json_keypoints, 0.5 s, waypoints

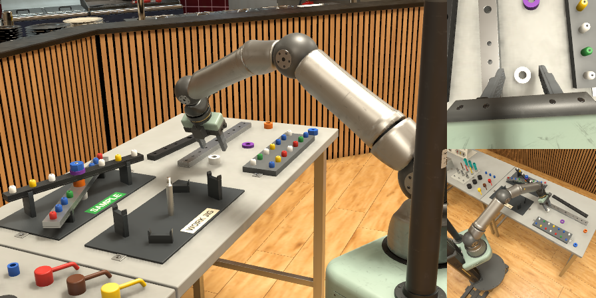R 739 41 856, 25 -47 -85, -88 -47 0, 58. Base. Camera -646 965 1422, 78 -54 -33, -58 -81 -4
{"arm": {"points": [709.4, 96.6, 958.4, 773.8, 58.9, 856.6, 704.6, 22.4, 856.4]}, "base": [0.0, 0.0, 0.000]}

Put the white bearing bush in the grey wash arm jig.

{"arm": {"points": [708.8, 96.1, 919.2, 773.2, 58.5, 817.3, 703.9, 22.0, 817.1]}, "base": [-0.2, -0.1, 0.000]}
